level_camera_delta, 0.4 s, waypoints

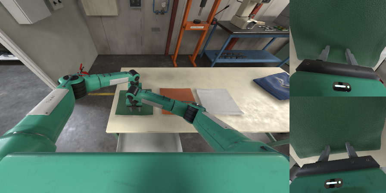R -74 668 391, 0 100 0, 100 0 0, 54. L -78 668 552, 1 100 0, -100 1 0, 55. Base. Head 0 52. Camera 1493, 0 79 62, 100 0 0

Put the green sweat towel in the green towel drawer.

R500509500 L500509499500500500499 B500500500 E501500
